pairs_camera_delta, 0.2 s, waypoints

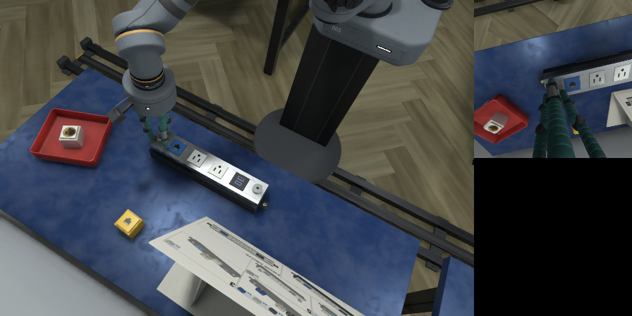R -189 -58 788, -9 49 87, 100 3 9, 31. Camera 751, 8 -48 -87

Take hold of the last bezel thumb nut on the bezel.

rotation rx=+2.8 ry=-14.2 rz=-25.7
